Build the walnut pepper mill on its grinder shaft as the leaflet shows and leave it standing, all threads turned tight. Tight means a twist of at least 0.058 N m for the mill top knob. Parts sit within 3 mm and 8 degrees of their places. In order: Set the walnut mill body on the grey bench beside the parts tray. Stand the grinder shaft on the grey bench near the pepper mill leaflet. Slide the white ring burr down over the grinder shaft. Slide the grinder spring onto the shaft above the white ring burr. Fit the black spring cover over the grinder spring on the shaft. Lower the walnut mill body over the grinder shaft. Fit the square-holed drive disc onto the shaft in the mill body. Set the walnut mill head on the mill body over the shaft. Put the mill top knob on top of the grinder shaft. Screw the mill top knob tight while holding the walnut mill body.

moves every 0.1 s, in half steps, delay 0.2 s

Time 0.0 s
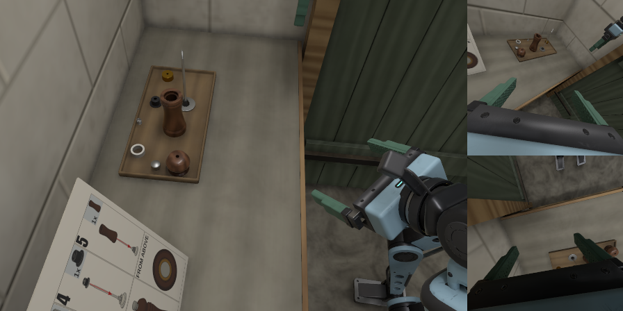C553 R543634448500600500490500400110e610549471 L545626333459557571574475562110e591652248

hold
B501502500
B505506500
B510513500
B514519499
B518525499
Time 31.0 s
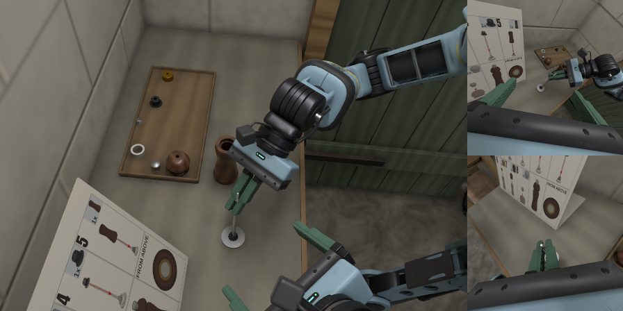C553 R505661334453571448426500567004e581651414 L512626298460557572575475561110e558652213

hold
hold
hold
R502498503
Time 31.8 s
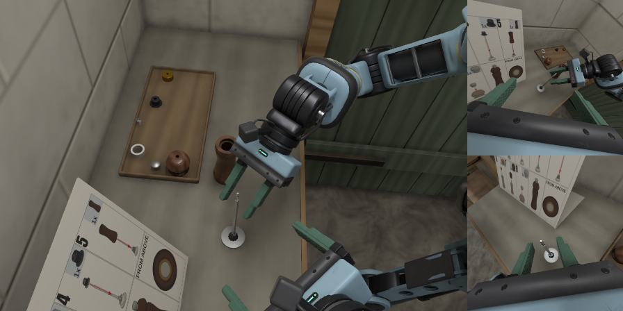C553 R508660338452571449427500569044e584650417 L512626298460557572575475561110e558652213

R506486559500510497500
R489496547500510500500
R471504543500516500500
R453512547502522499500
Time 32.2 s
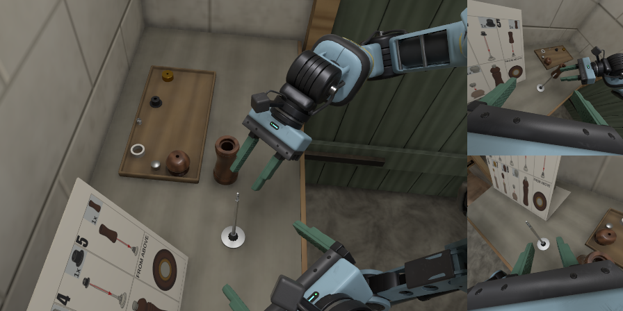C553 R509657351449572453433500574044e591645425 L512626298460557572575475561110e558652213

R434518552502522499500
R419524559502522499500
R414526562502522499500
R414526562502522499500
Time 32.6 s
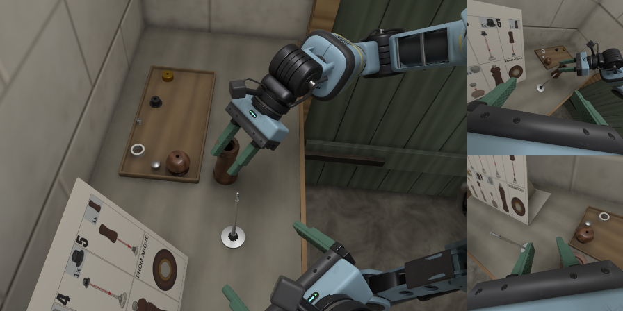C553 R496661362443573462445500584044e588645424 L512626298460557572575475561110e558652213

R414524562500524500500
R414524562500524500500
R416526561502524499500
R419526559502524499500
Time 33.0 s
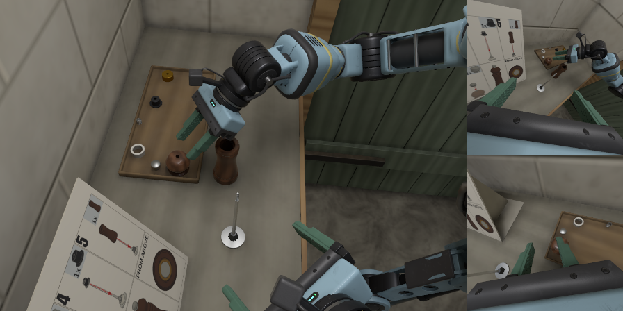C553 R477666375438573472461501592044e580645420 L512626298460557572575475561110e558652213

R430526547503522500500
R444526536503520500500
R450534527
R453540521500506500500
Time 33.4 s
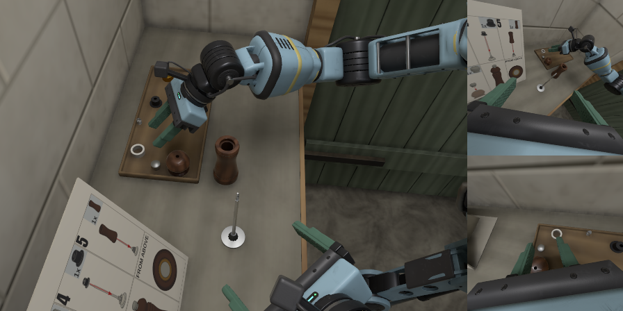C553 R461672386435574484476500597044e571644414 L512626298460557572575475561110e558652213

R466540512
R481532502
R492516499
R497506500
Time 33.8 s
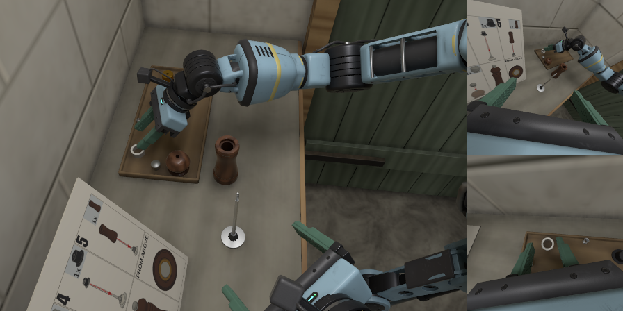C553 R454680389435575485479501598044e566643409 L512626298460557572575475561110e558652213

hold
hold
hold
hold
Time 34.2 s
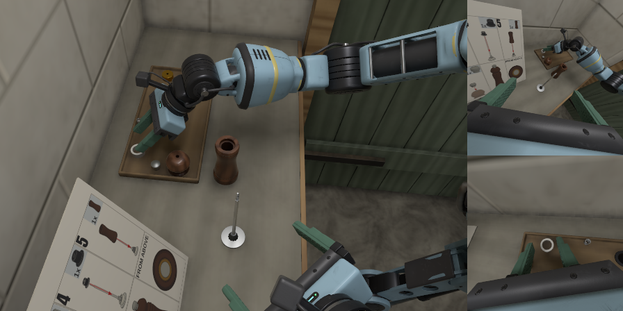C553 R453681389435574485479500598044e565643409 L512626298460557572575475561110e558652213

hold
R496512498
R492526496
R489530496
R492528499
R493524498
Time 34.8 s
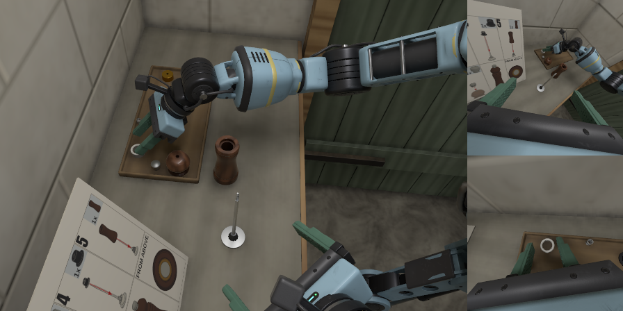C553 R452685388435574485479500598044e564644407 L512626298460557572575475561110e558652213

R494518499
R497510500
hold
hold
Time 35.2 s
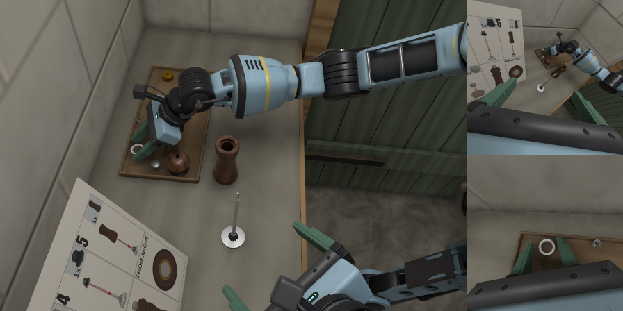C553 R451689388435574485479500598044e563644405 L512626298460557572575475561110e558652213

hold
R500500500500502500480
hold
hold
hold
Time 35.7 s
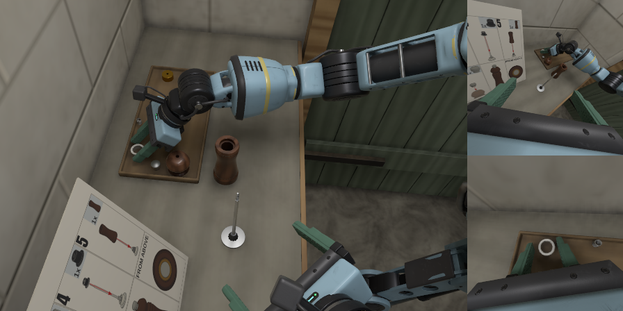C553 R451689388435574486479500598036e563644405 L512626298460557572575475561110e558652213

hold
R500500500500500500492
R500488500
R502466499
R506448495500496500500
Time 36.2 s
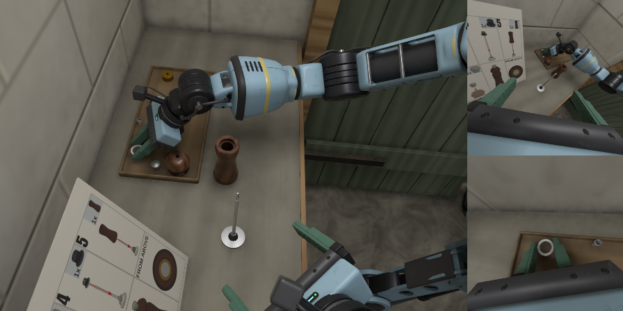C553 R451689388435574486479500598031e563644405 L512626298460557572575475561110e558652213

R516446488500492500500
R527440479500486500500e516500520
R538430470500482500500
R547422463500480500500
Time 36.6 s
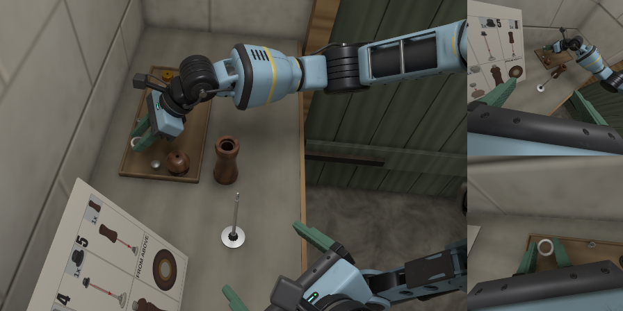C553 R454677385435574482474500597031e565643409 L512626298460557572575475561110e558652213

R555420457500478500500
R560426450499476498500
R565432447499474498500
R571440444499474498500
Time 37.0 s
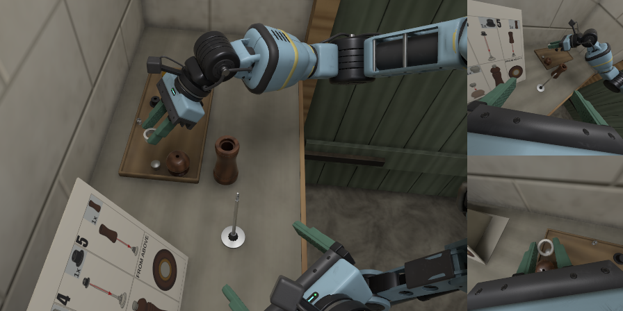C553 R466660376439574473459500591031e569641416 L512626298460557572575475561110e558652213

R577448442500476500500
R582458436500476500500
R583470435499478498500
R586480435499478498500
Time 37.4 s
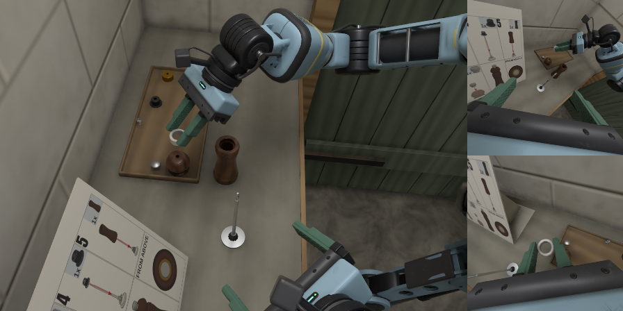C553 R483648364444574462443499582031e573640421 L512626298460557572575475561110e558652213

R588490434499478498500
R585496436499480498500
R577500440500482500500
R561500452500486500500
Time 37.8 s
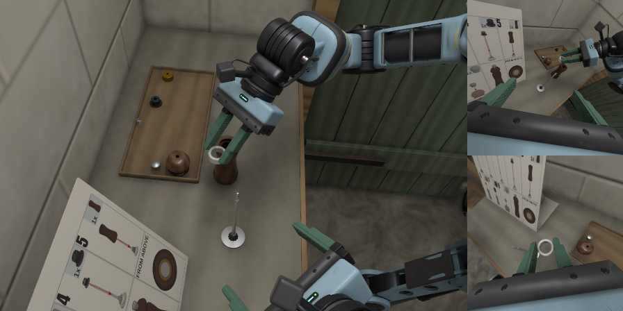C553 R501645350451574454431500573031e577642422 L512626298460557572575475561110e558652213

R541500468499490498500
R524500481499494498500
R509500493
R503500498
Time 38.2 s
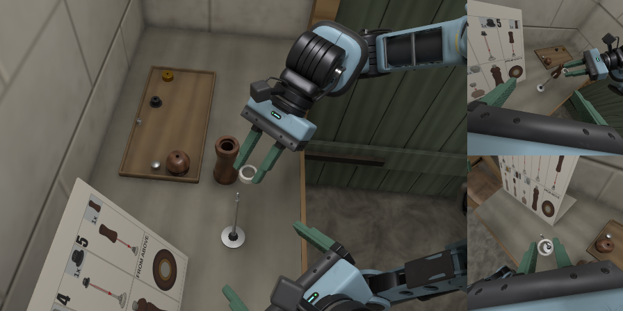C553 R511645343455574450426500567031e579643421 L512626298460557572575475561110e558652213

hold
hold
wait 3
R491500489
R481500479
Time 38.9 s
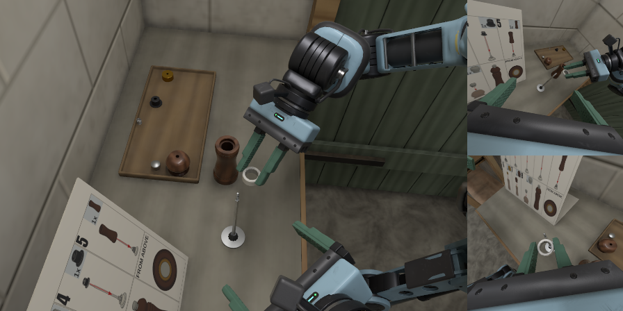C553 R512645342455574450426500567031e579644421 L512626298460557572575475561110e558652213

R476500473
R477502474
R484504482
R491506489
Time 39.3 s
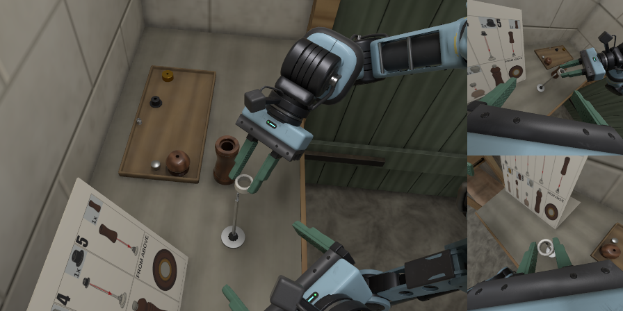C553 R507645337455574450426500567031e573644416 L512626298460557572575475561110e558652213

R496506495
R499508498
R500514500
R501520502
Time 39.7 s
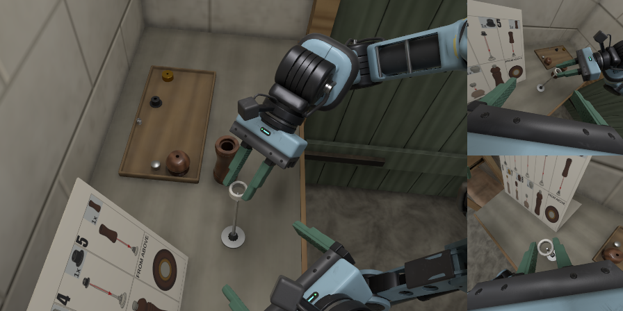C553 R506647335455574450426500567031e573645414 L512626298460557572575475561110e558652213

R501532502
R500544500
R500556500
R500564500
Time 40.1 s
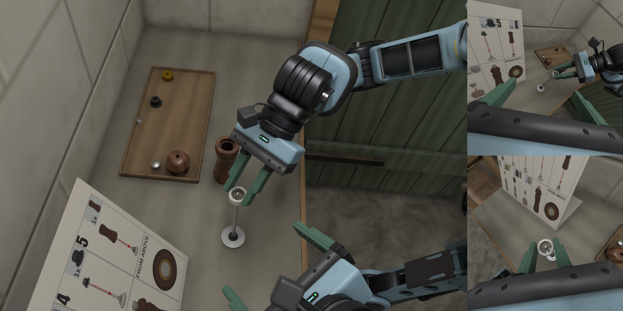C553 R506654336455574450426500567031e577647415 L512626298460557572575475561110e558652213

R501568502
R501570502
R500570500
R500568500
